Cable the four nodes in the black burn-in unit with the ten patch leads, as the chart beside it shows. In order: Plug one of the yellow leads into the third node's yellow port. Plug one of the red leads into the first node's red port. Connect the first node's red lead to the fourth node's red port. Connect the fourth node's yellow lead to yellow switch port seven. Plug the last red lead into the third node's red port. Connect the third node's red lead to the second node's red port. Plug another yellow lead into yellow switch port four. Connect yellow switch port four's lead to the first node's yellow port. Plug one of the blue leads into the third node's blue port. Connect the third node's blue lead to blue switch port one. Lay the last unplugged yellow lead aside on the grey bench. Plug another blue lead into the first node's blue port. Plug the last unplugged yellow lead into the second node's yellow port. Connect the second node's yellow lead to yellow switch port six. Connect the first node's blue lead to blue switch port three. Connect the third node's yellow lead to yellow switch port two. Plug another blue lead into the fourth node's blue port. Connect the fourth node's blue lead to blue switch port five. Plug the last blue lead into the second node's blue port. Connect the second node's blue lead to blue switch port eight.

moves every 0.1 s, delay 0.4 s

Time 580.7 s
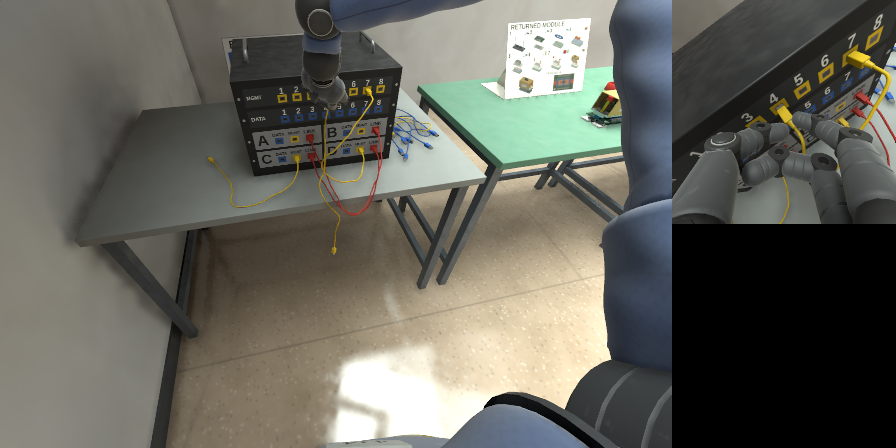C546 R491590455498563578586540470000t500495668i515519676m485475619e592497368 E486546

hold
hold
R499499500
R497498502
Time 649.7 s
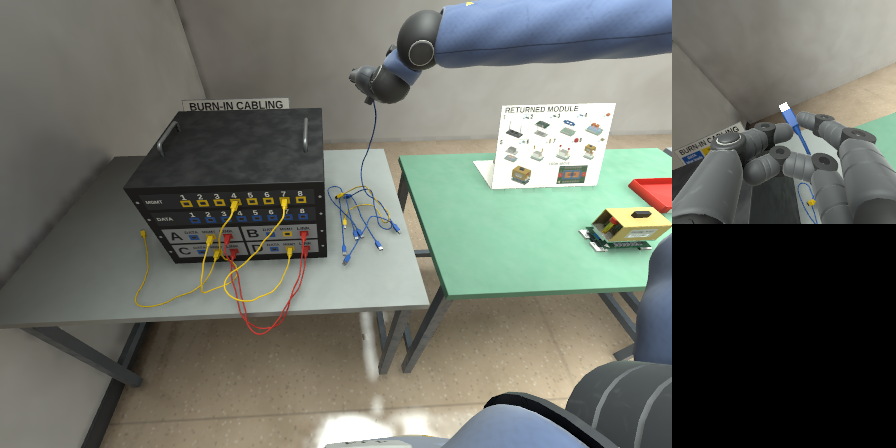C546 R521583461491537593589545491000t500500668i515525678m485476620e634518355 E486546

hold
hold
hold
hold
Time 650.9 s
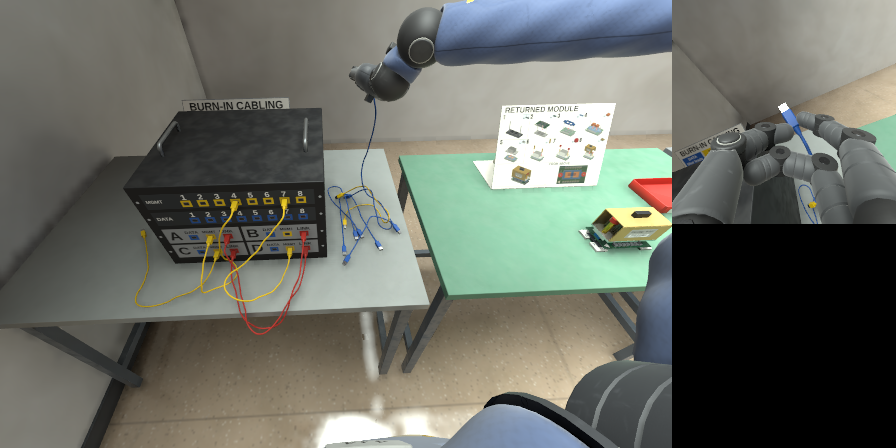C546 R521581463491536593589545491000t500501668i515525678m485476620e634518355 E486546

R495462511e496489498
R495463509502500500500e496490499
R495462506502500500500e497489498
R495462504503500500500e496489498
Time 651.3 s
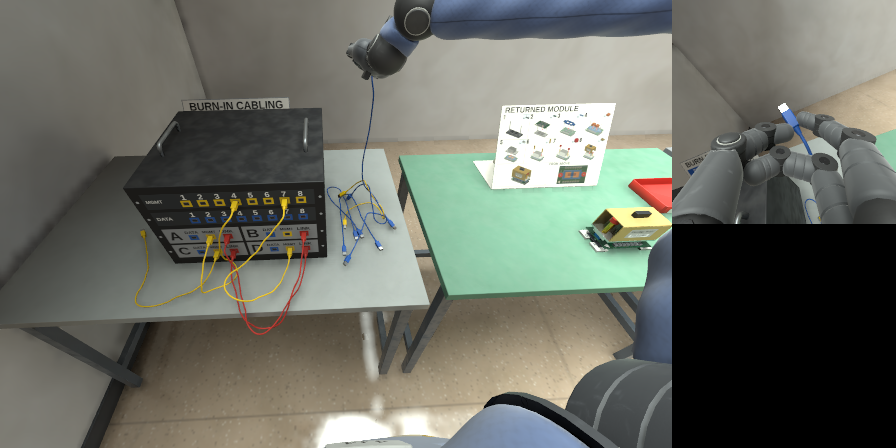C546 R519568470491534594589546492000t500501667i515525678m485476620e631514355 E486546

R496462502
R496461500502501500500
R496460498
R496462498502500500500
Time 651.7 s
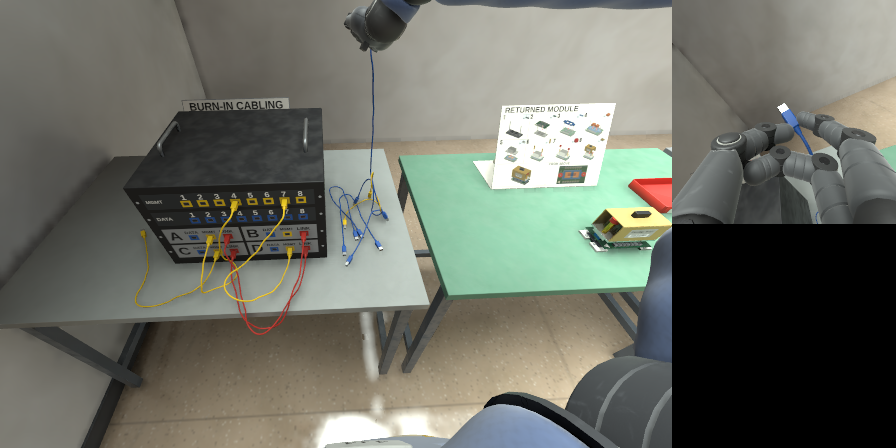C546 R517553475491531595588547493000t500501667i515525678m485476620e629508355 E486546

R496466498e498489496
R497472498
R498483497
R499494498
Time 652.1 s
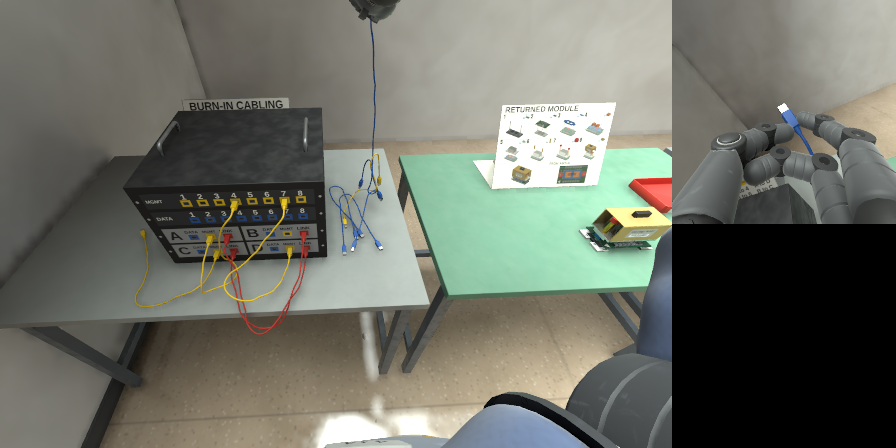C546 R516536475492528596588547494000t500501667i515525678m485476620e627502354 E486546

R499498499501501500500
hold
R498499498500500500500
R499498497
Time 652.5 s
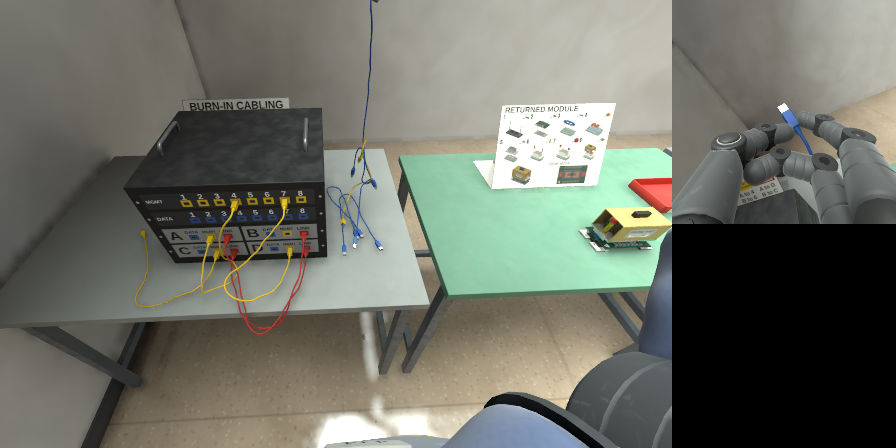C546 R515528475492527596588547494000t500501667i515525678m485476620e626497352 E486546

hold
hold
hold
hold
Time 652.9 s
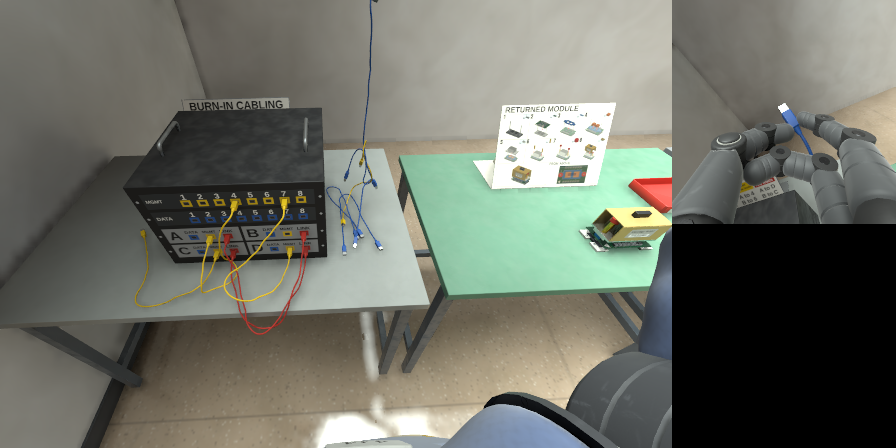C546 R515528475492527596588547494000t500501667i515525678m485476620e625497352 E486546

R498498498
hold
hold
hold
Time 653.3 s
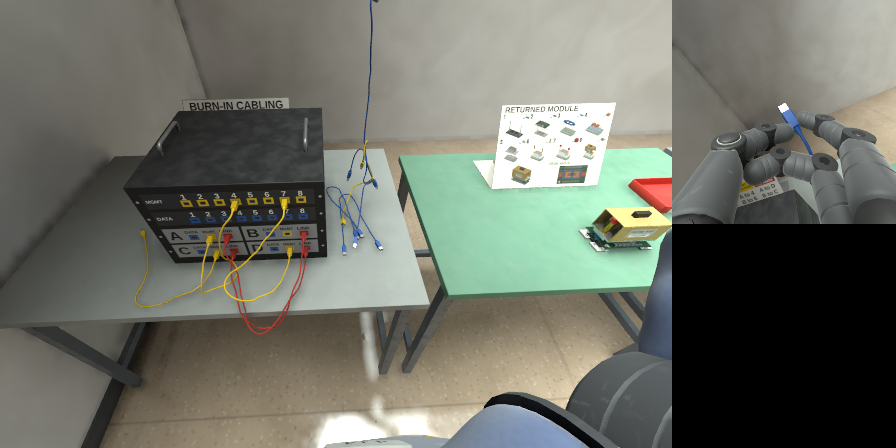C546 R515528475492527596588547494000t500501667i515526678m485476620e625497352 E486546

hold
hold
hold
hold
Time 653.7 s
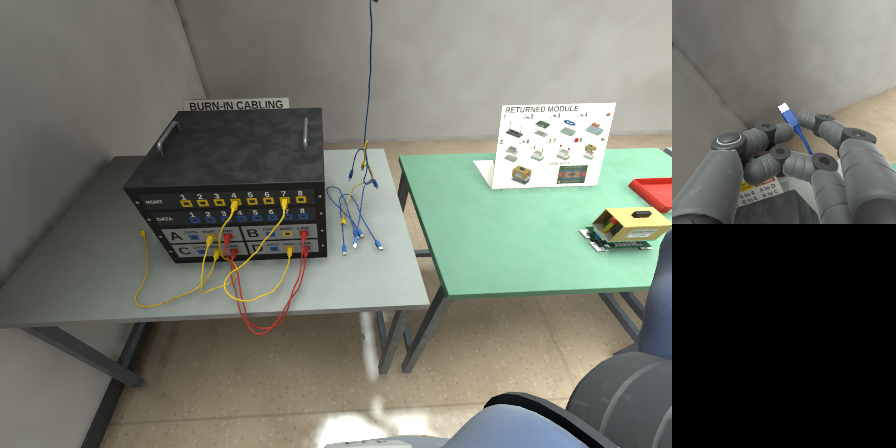C546 R515528475492527596588547494000t500501667i515526678m485476620e625497352 E486546

hold
hold
hold
hold
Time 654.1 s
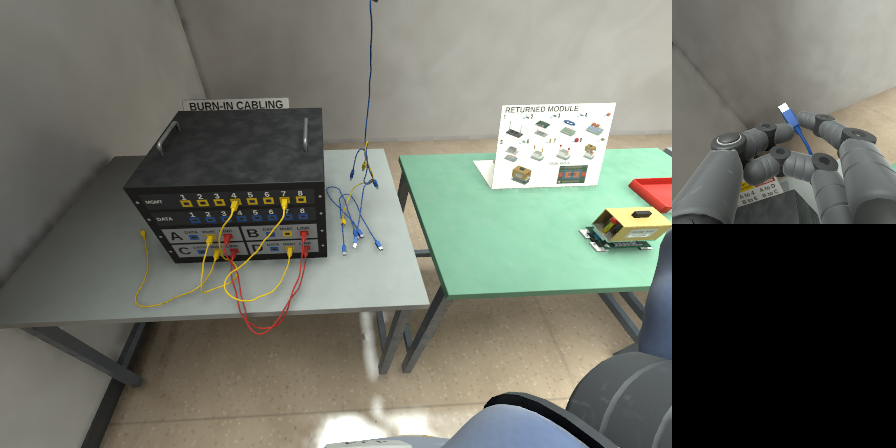C546 R515528475492527596588547494000t500501667i515526678m485476620e625497352 E486546

hold
hold
hold
hold
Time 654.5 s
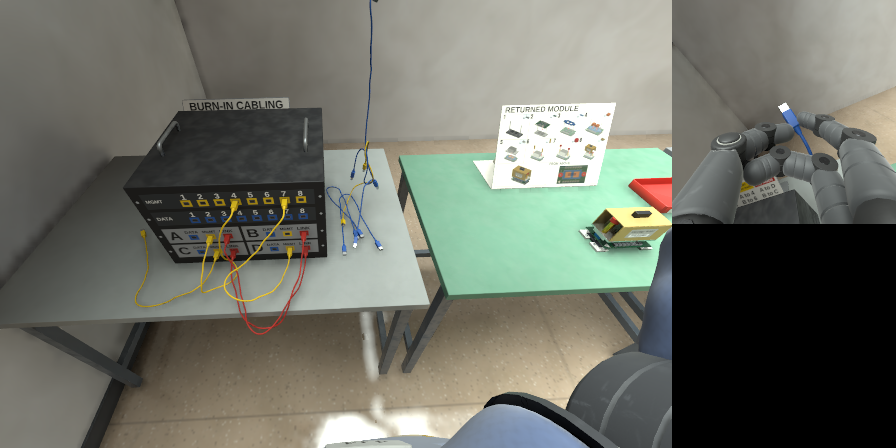C546 R515528475492527596588547494000t500501667i515526678m485476620e625497352 E486546

hold
hold
hold
R498488497501500500500
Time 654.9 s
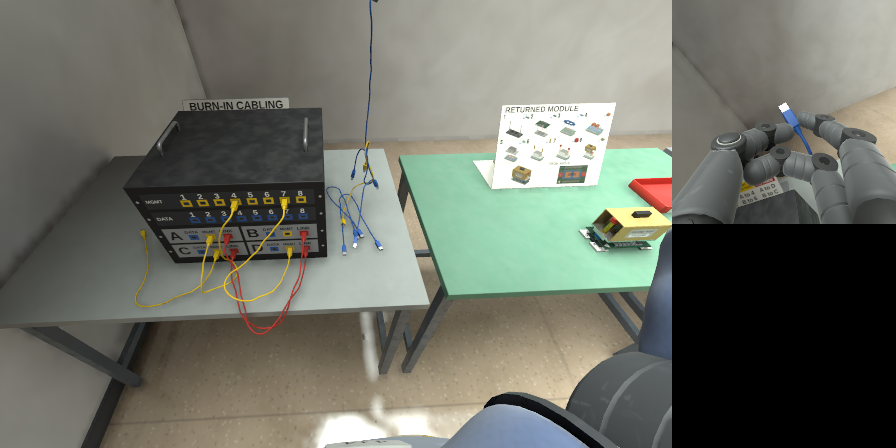C546 R515528475492527596588547494000t500501667i515526678m485476620e625497352 E486546

R498478496
R497469495501500500500
R497465495502500501500
R496463495502500501500e498489495
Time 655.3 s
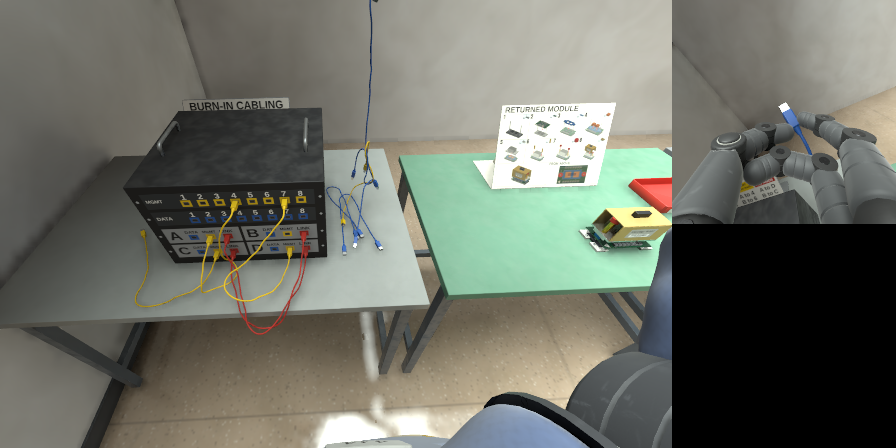C546 R515527475492527596588547494000t500501668i515526678m485476620e625497352 E486546

R497464496502500500500e496487495
R497462496502501500500e497488495
R497464495502501500500e497491496
R496463495502500500500e497491496
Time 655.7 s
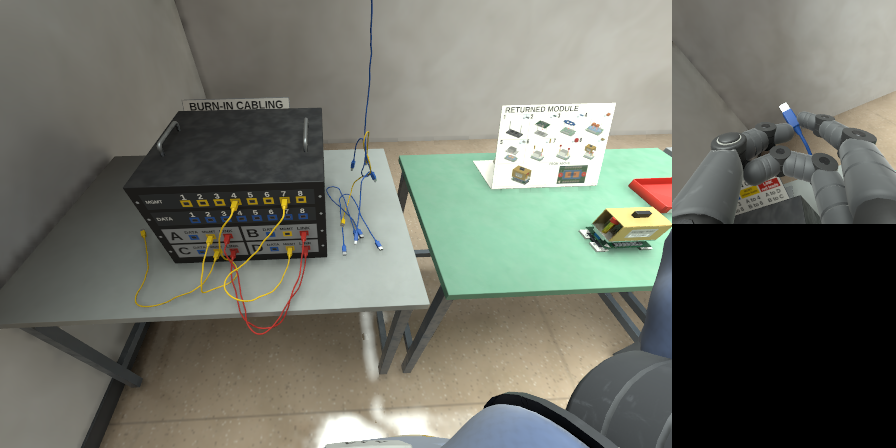C546 R515515474491524597587548495000t500501668i515526678m485476620e625494351 E486546

R497464496502500500500e498491496
R497468496502500501500e498492496
R497474496502500501500
R498485497
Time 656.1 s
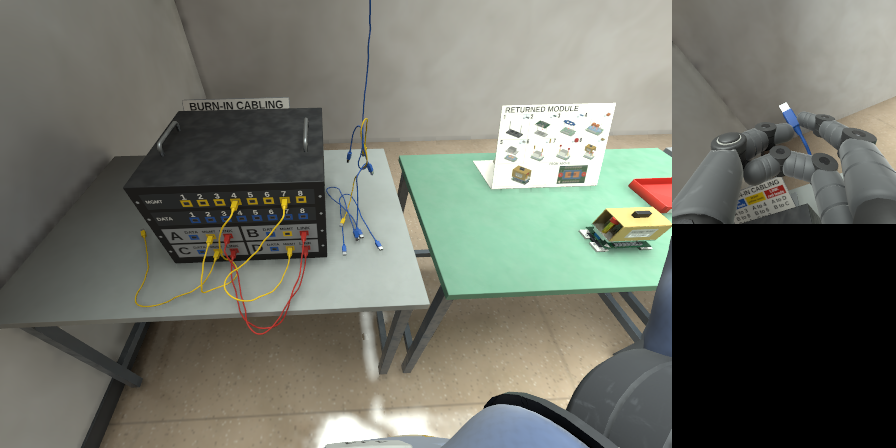C546 R514500473492522597587549496000t500501668i515526678m485476620e622488348 E486546

hold
hold
hold
hold
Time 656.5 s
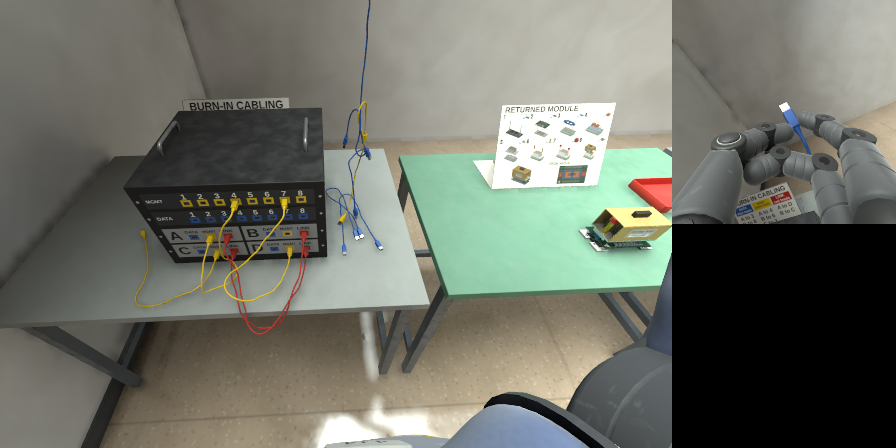C546 R513488473492519598587550498000t500501668i515526678m485476620e621483346 E486546

hold
hold
hold
hold
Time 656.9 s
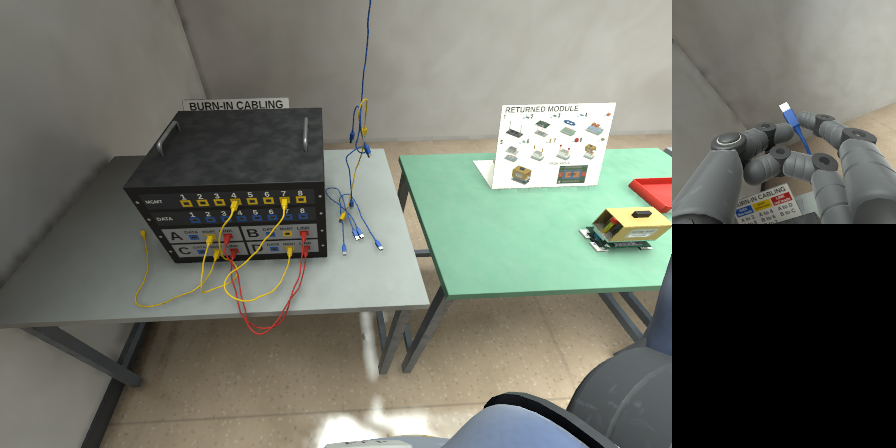C546 R513488473492519598587550498000t500501668i515526678m485476620e621483346 E486546

hold
hold
hold
hold
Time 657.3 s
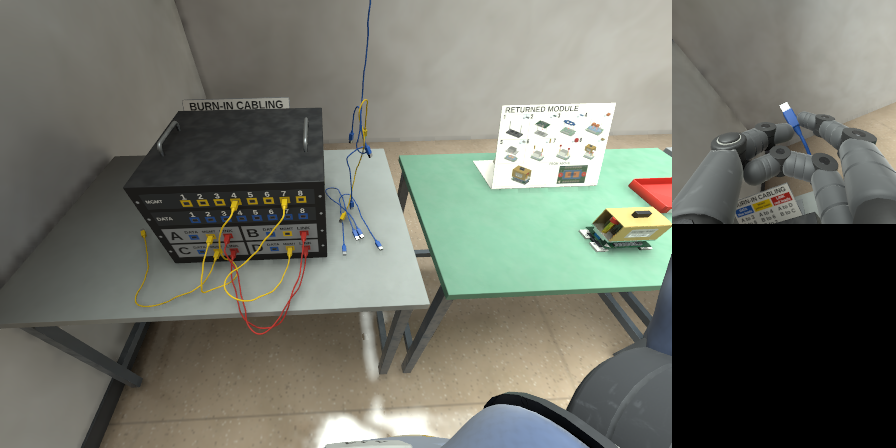C546 R513488473492519598587550498000t500501668i515526678m485476620e621483346 E486546

hold
hold
hold
hold
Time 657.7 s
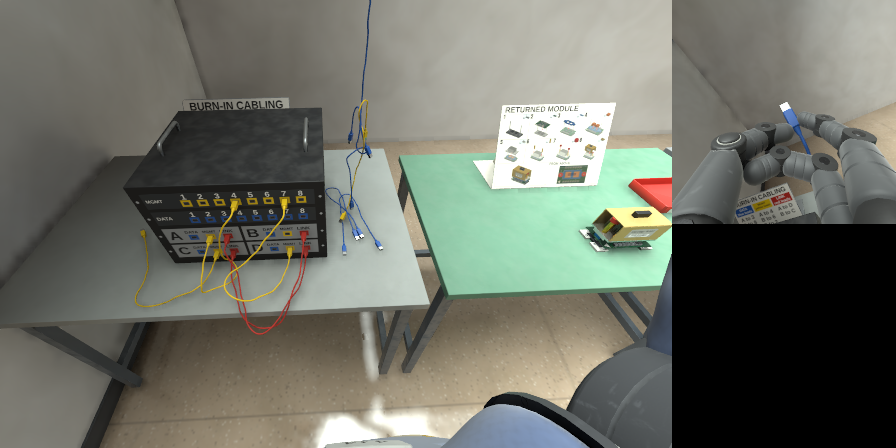C546 R513488473492519598587550498000t500501668i515526678m485476620e621483346 E486546

hold
hold
hold
hold
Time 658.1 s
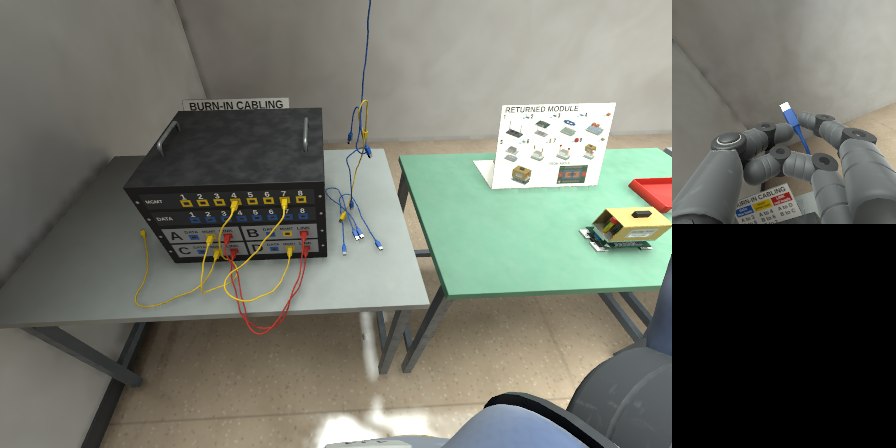C546 R513488473492519598587550498000t500501668i515526678m485476620e621483346 E486546

hold
hold
R499489495
R499479492501500500500
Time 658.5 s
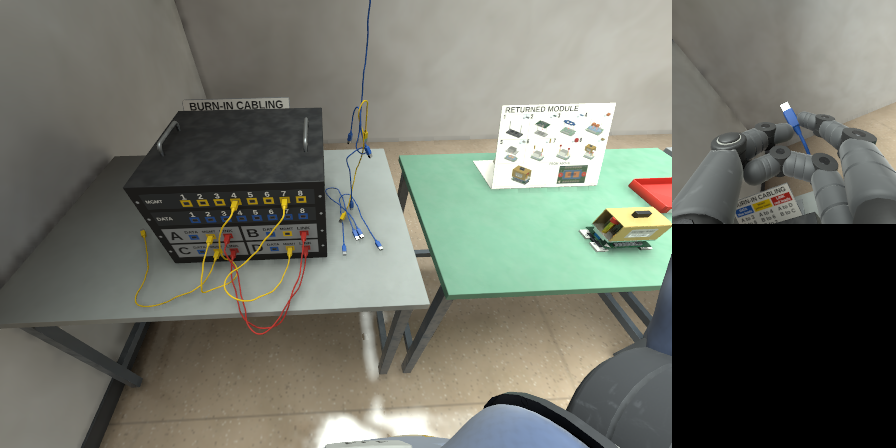C546 R513488473492519598587550498000t500500668i515526678m485476620e621483346 E486546

R498468489
R499462487501500500500
R499459486501500501500e499487491
R500458486501500501500
R500458486501500501500
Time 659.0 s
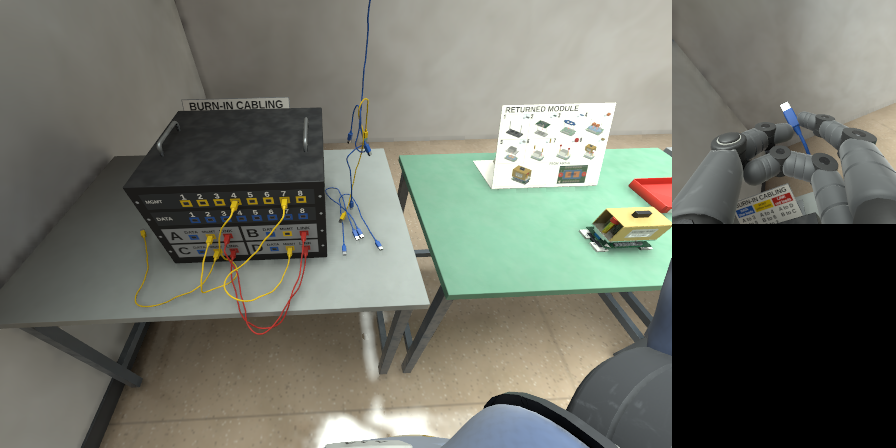C546 R513484471491519598587550498000t500500668i515526678m485476620e621481345 E486546

R499459487
R498467490501500500500
R498474491502500500500
R499486494
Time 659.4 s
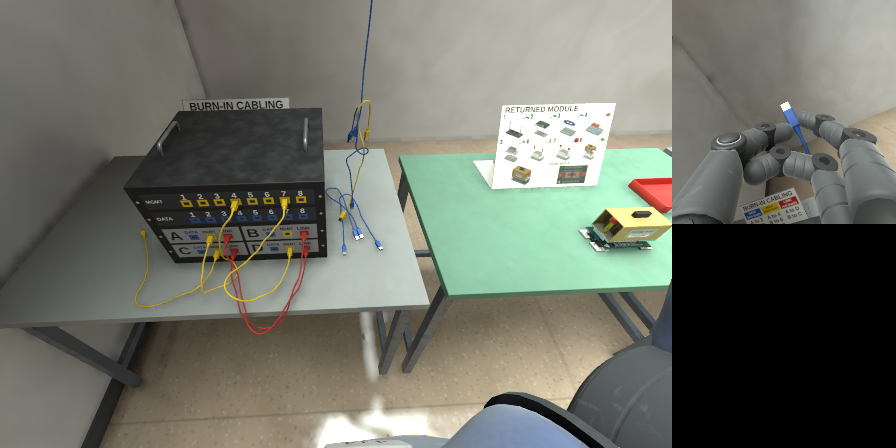C546 R513468467491517598586551499000t500500668i515526678m485476620e619475341 E486546

R500494497
hold
hold
hold
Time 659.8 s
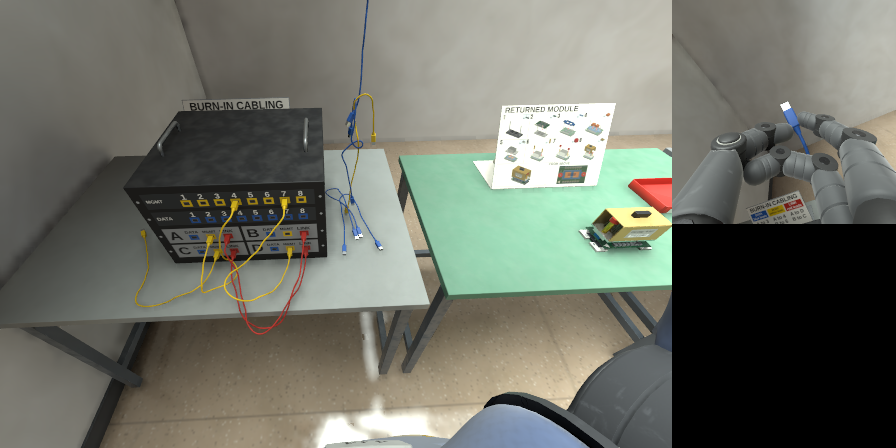C546 R513454463490516598586551500000t500500668i515526678m485476620e617471339 E486546

hold
hold
hold
hold
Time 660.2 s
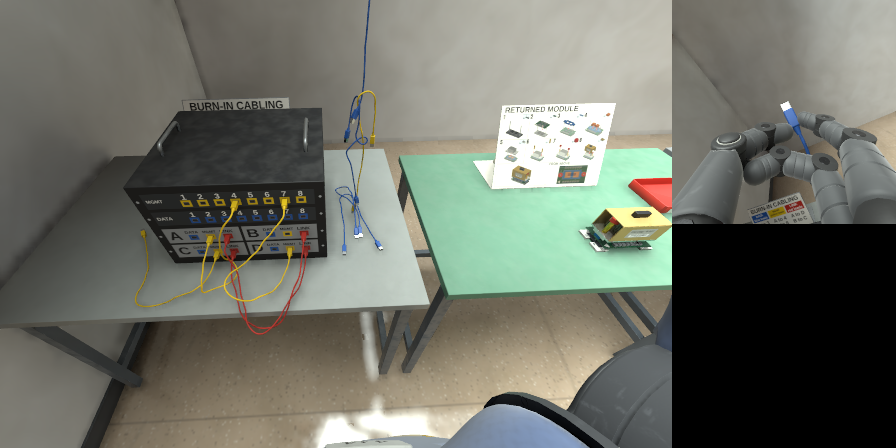C546 R513453463491515598586552500000t500500668i515526678m485476620e617470339 E486546

hold
hold
hold
hold
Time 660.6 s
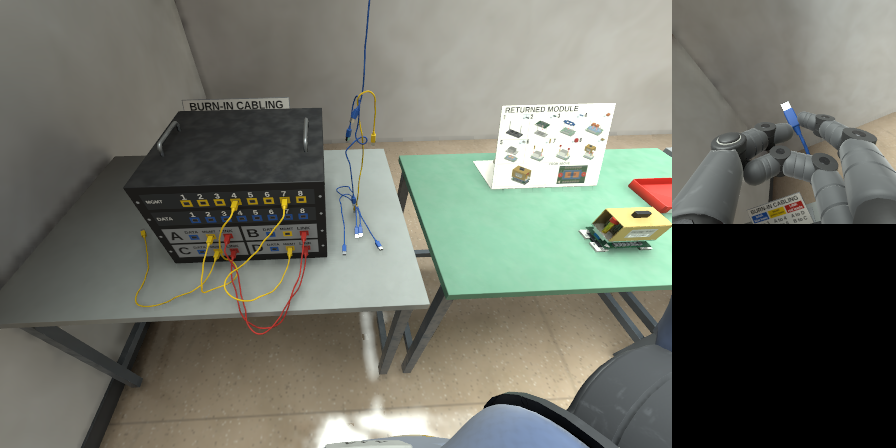C546 R513453463491515598586552500000t500500669i515526678m485476620e617470339 E486546

hold
hold
hold
hold
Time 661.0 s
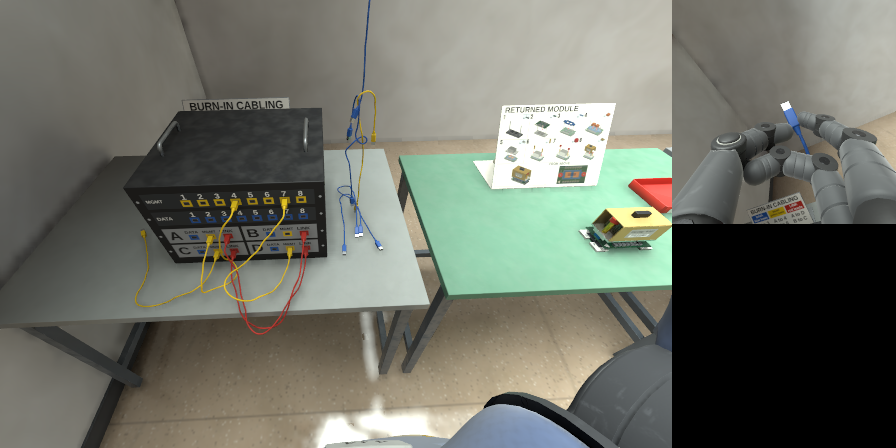C546 R513453463491515598586552500000t500500669i515526678m485476620e617470339 E486546

hold
hold
hold
hold
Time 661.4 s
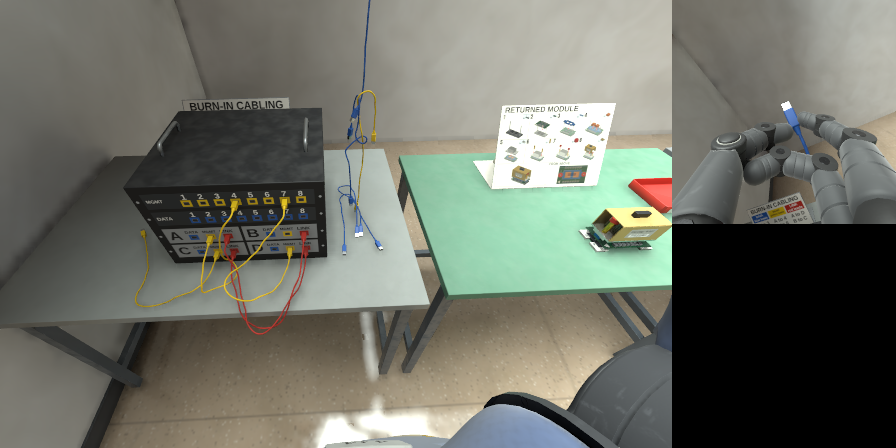C546 R513453463491515598586552500000t500500669i515526678m485476620e617470339 E486546

hold
hold
hold
hold
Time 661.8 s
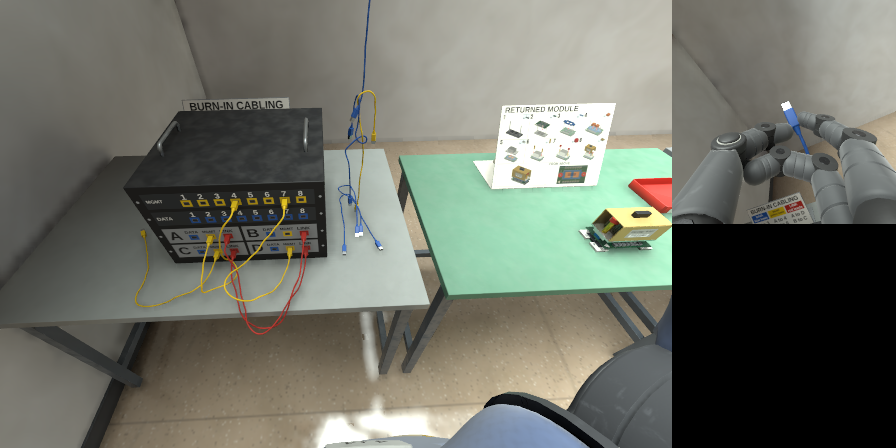C546 R513453463491515598586552500000t500500669i515526678m485476620e617470339 E486546

hold
hold
hold
hold
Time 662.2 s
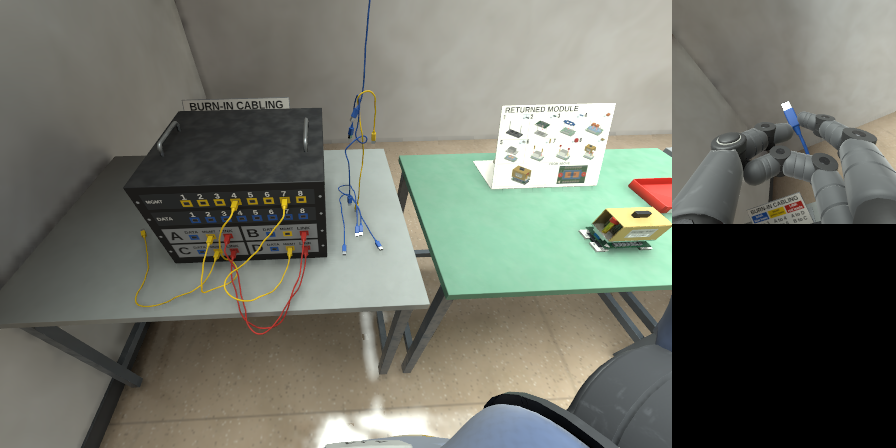C546 R513453463491515598586552500000t500500669i515526678m485476620e617470339 E486546

hold
hold
hold
hold
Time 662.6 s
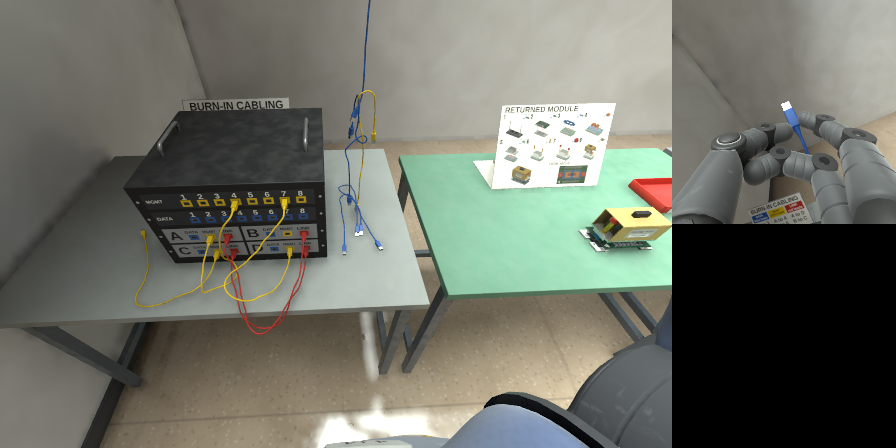C546 R513453463491515598586552500000t500500669i515526678m485476620e617470339 E486546

hold
hold
hold
hold
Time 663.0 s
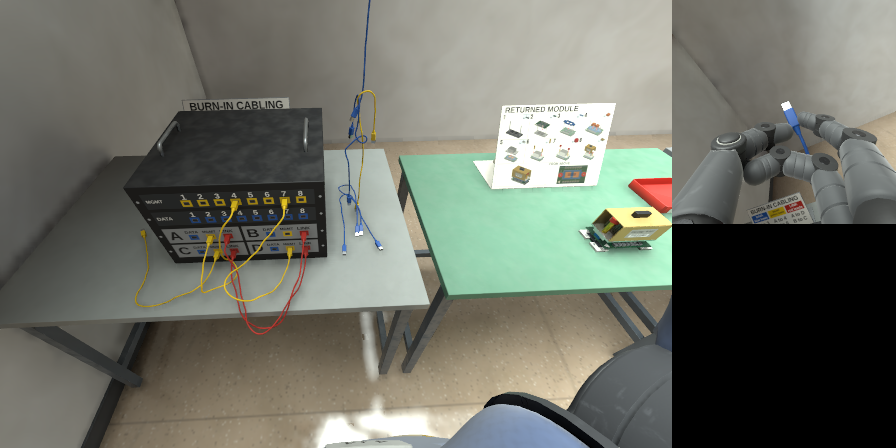C546 R513453463491515598586552500000t500500669i515526678m485476620e617470339 E486546

hold
hold
hold
hold
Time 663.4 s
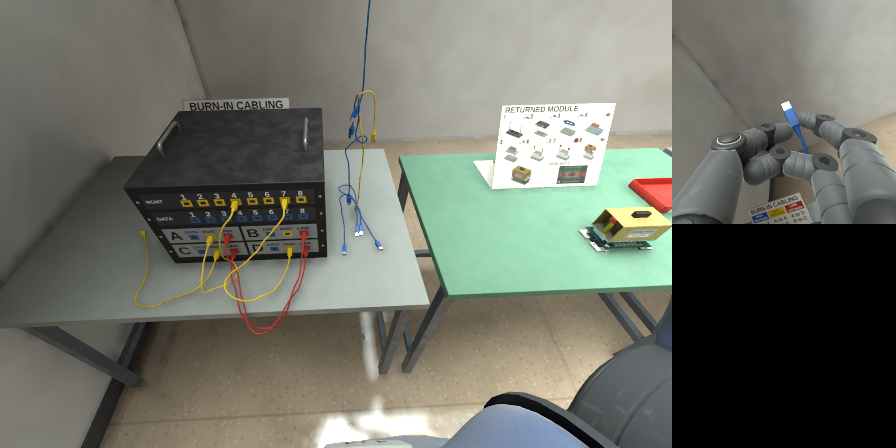C546 R513453463491515598586552500000t500500669i515526678m485476620e617470339 E486546

hold
hold
hold
hold
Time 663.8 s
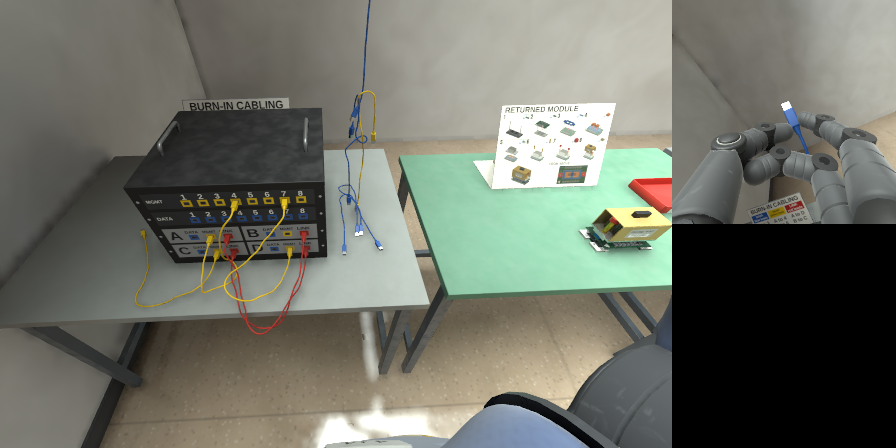C546 R513453463491515598586552500000t500500669i515526678m485476620e617470339 E486546

hold
hold
hold
hold
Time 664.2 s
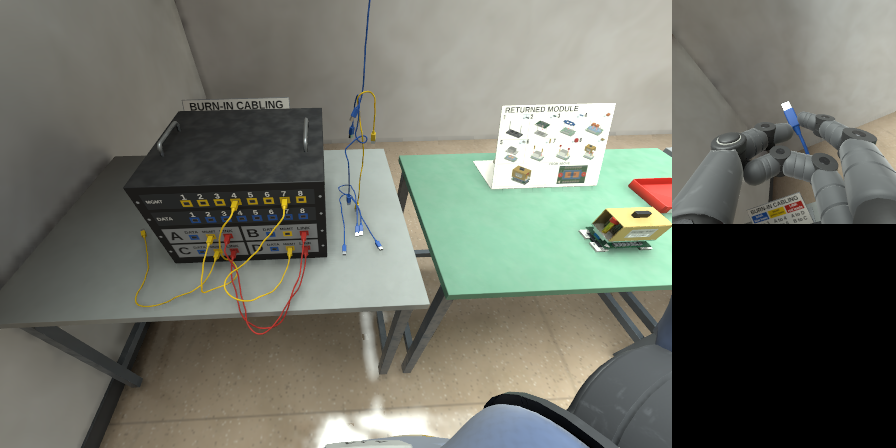C546 R513453463491515598586552500000t500500669i515526678m485476620e617470339 E486546

hold
hold
hold
hold
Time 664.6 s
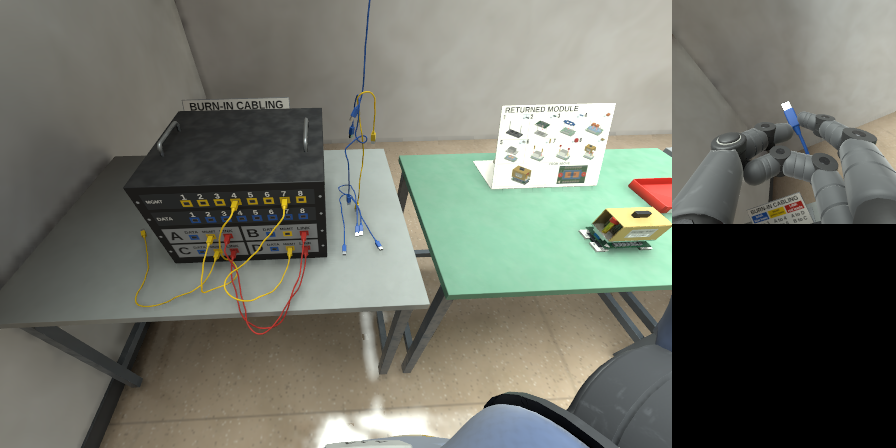C546 R513453463491515598586552500000t500500669i515526678m485476620e617470339 E486546

hold
hold
hold
hold
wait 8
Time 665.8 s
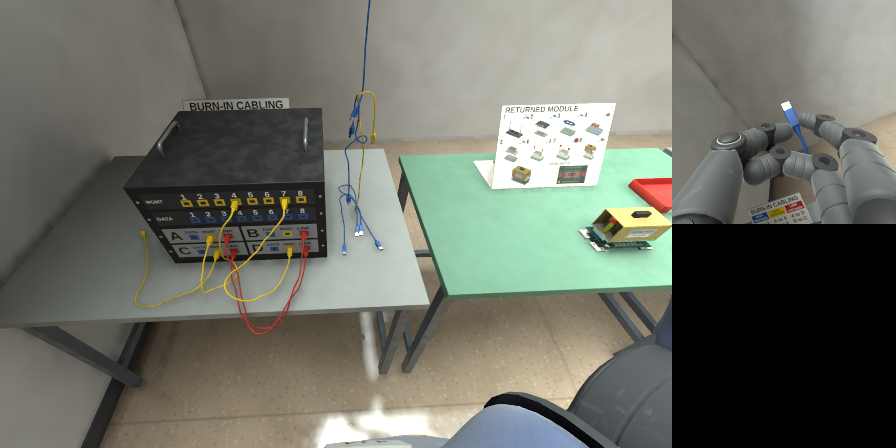C546 R513453463491515598586552500000t500500669i515526678m485476620e617470339 E486546

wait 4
R498484498e499496497
R498470498
R498457496501500500500
R498453496502500500500
R499456498
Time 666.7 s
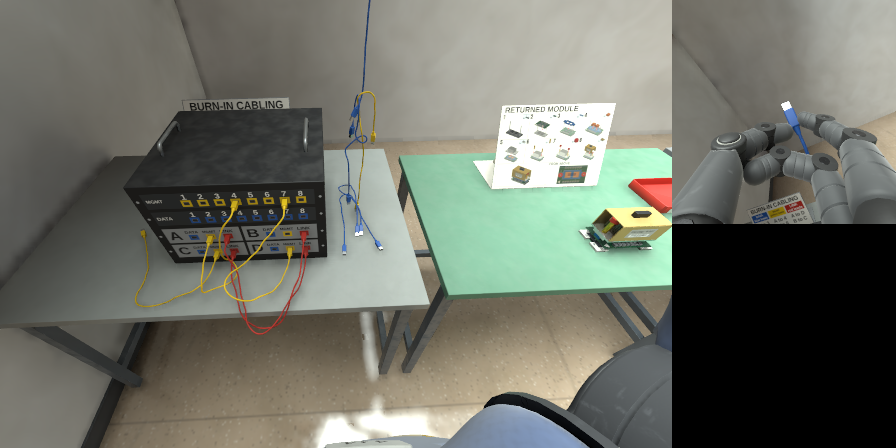C546 R513453463491515598586552500000t500500669i515526678m485476620e617470339 E486546

R499464498501500501500
R499478498
R499492498501500500500
hold
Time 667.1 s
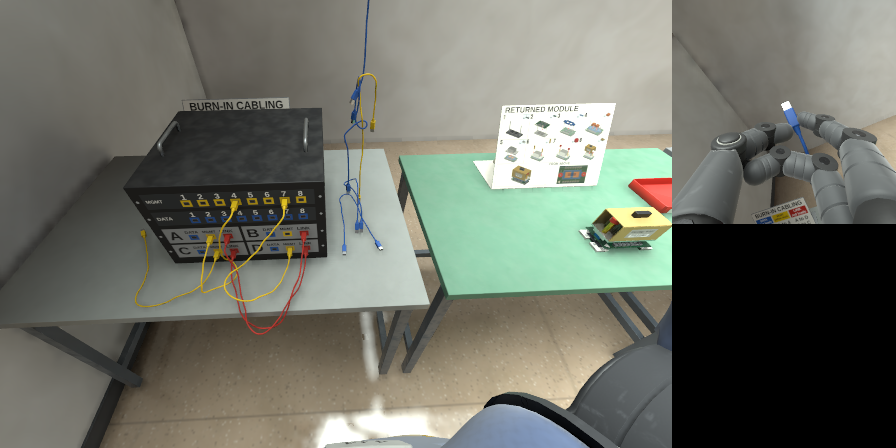C546 R513437463491514599586552501000t500500669i515526678m485476620e613465336 E486546

hold
hold
hold
hold
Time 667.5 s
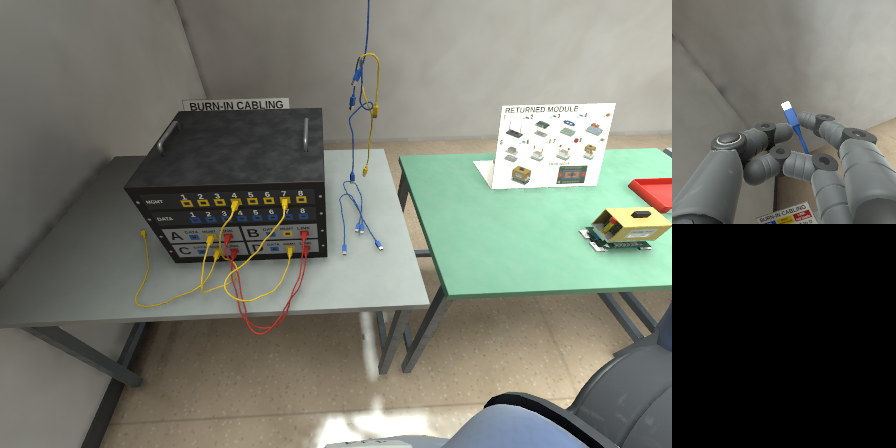C546 R513428463490513599585552501000t500500669i515526678m485476620e610462335 E486546

R498498497
hold
hold
hold
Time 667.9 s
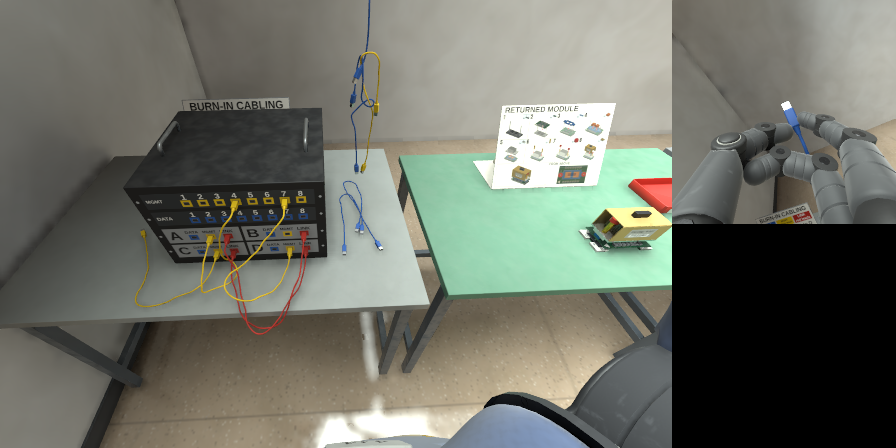C546 R513428463490513599585552502000t500500669i515526678m485476620e610462335 E486546

hold
hold
hold
hold
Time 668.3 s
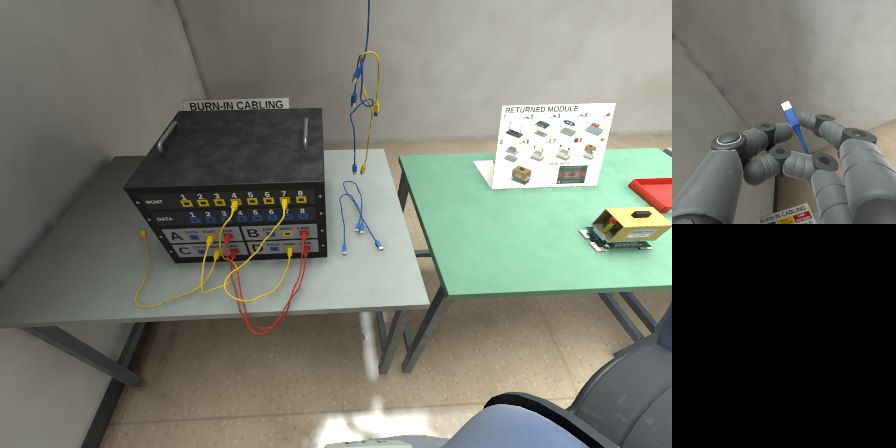C546 R513428463490513599585552502000t500500669i515526678m485476620e610462335 E486546

hold
hold
hold
hold
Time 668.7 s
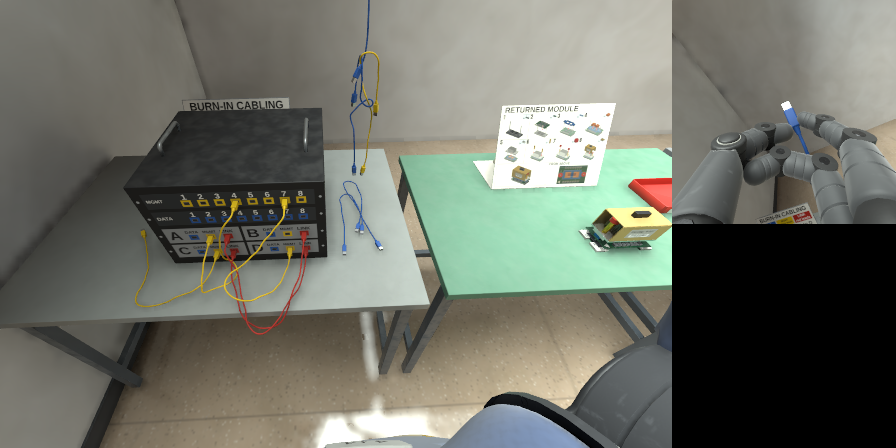C546 R513428463490513599585552502000t500500669i515526678m485476620e610462335 E486546

hold
hold
hold
hold
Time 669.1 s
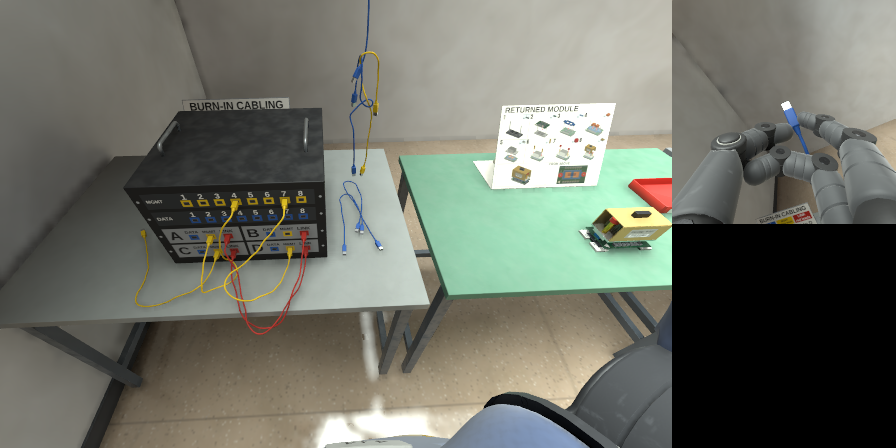C546 R513428463490513599585552502000t500500669i515526678m485476620e610462335 E486546

hold
hold
hold
hold
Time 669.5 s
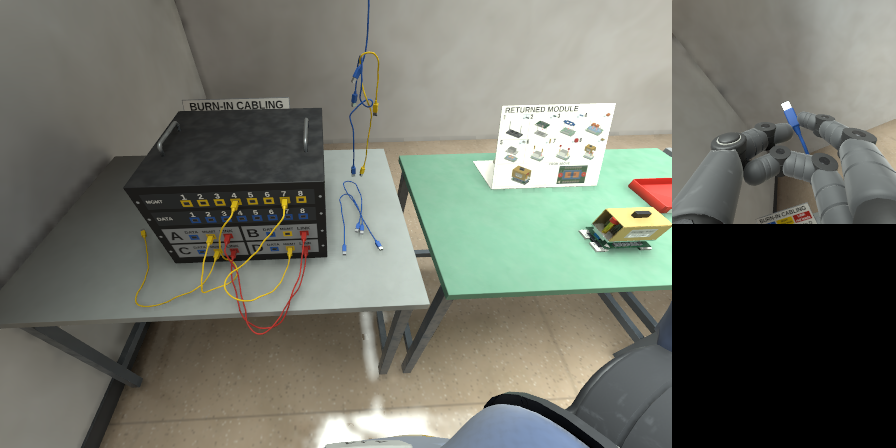C546 R513428463490513599585552502000t500500669i515526678m485476620e610462335 E486546

hold
hold
hold
hold
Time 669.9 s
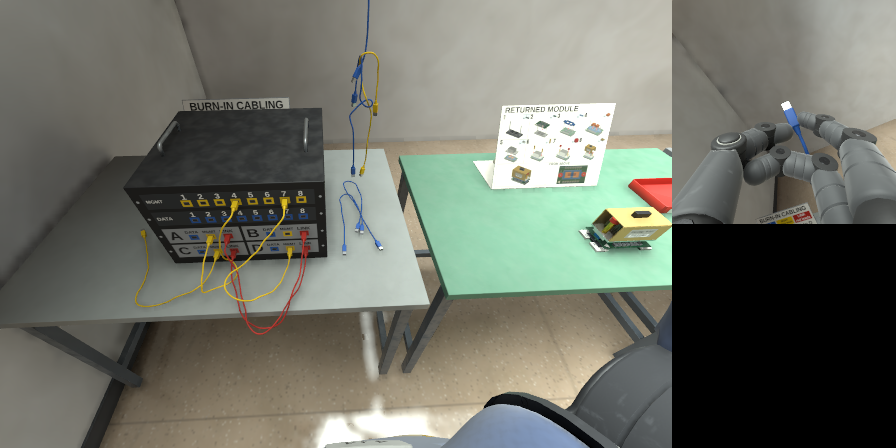C546 R513428463490513599585552502000t500500669i515526678m485476620e610462335 E486546

hold
hold
hold
hold
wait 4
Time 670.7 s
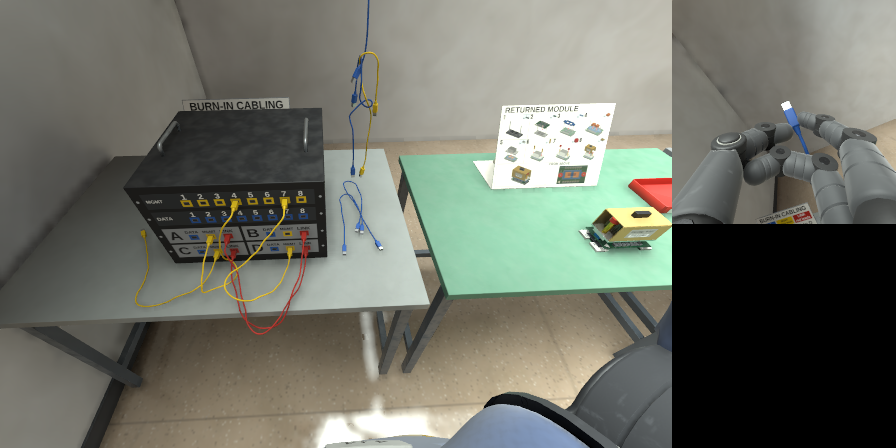C546 R513428463490513599585552502000t500500669i515526678m485476620e610462335 E486546

hold
hold
hold
hold
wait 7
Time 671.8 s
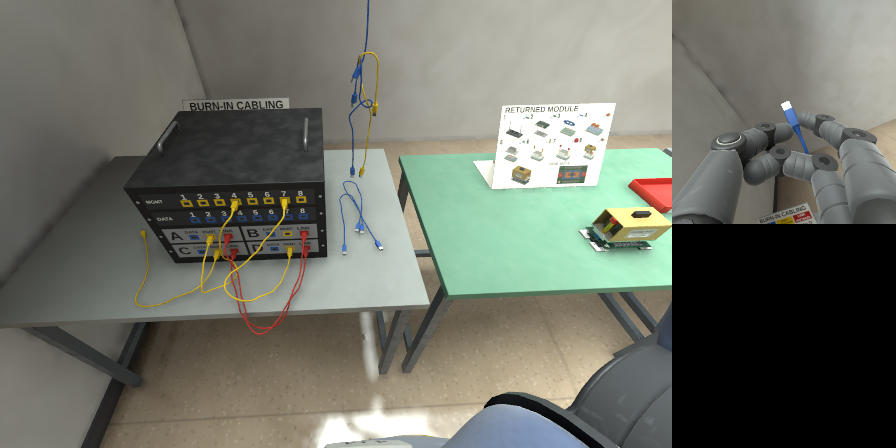C546 R513428463490513599585552502000t500500669i515526678m485476620e610462335 E486546

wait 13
R499493497501500500500e502500499
R499488498e500498498
R498482498501500500500
R498479499
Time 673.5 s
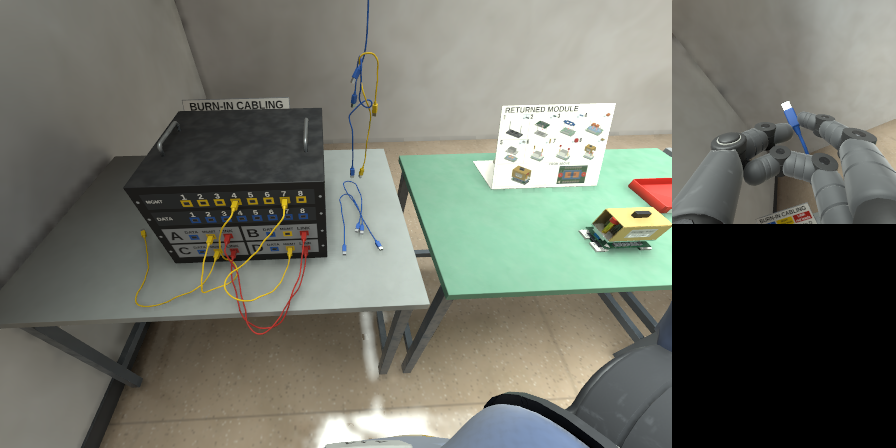C546 R513428463490513599585552502000t500500669i515526678m485476620e610462335 E486546

R498476499
R499475499
R499474499502500500500
R499471500503500501500
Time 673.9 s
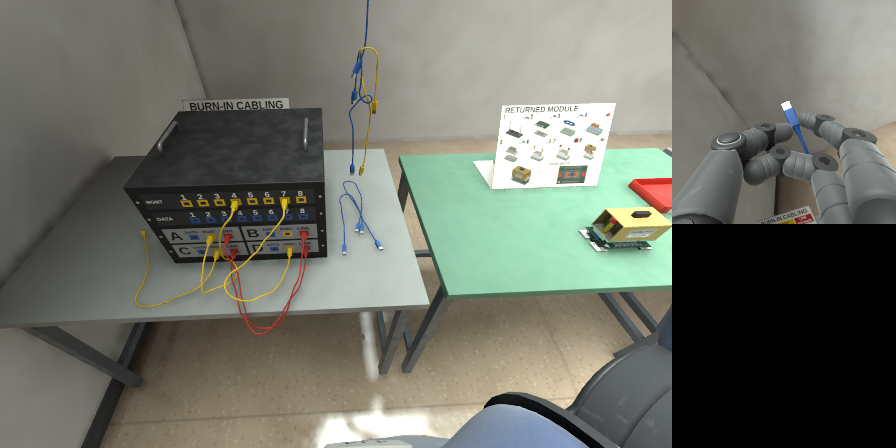C546 R513423463490512599585553502000t500500669i515526678m485476620e609460334 E486546

R499467501504501501500
R499462501504501501500
R498458500504500500500
R498457500504500500500e483488495
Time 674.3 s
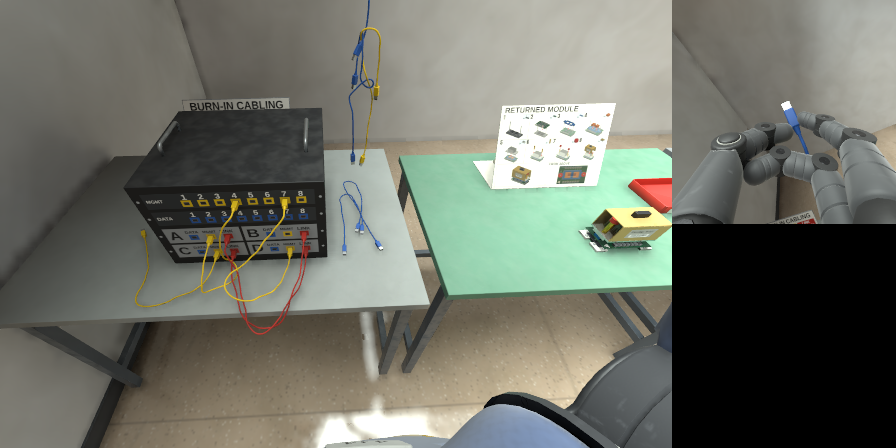C546 R513414464490511599585553503000t500500669i515526678m485476620e605457333 E486546

R499459500504501501500
R499462499504501501500
R498469500504500501500
R499475500504500501500
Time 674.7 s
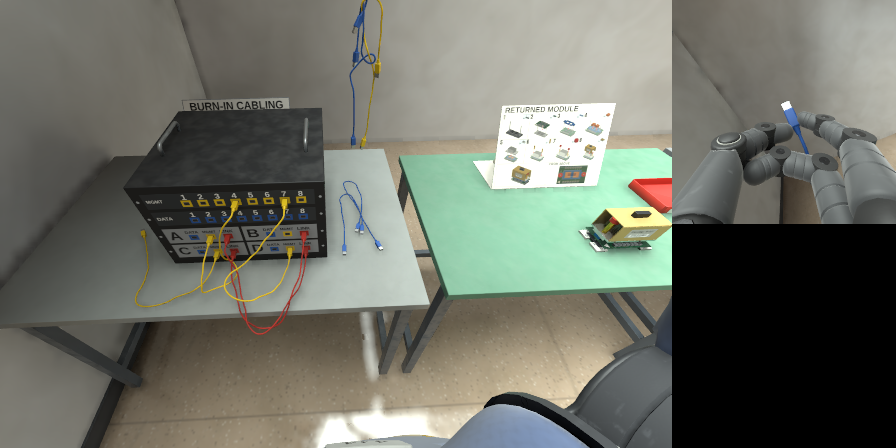C546 R513397465491506599584553505000t500500669i515526678m485476620e598452332 E486546

R500478500504501500500
R499477499
R498478498
R497480498501500500500
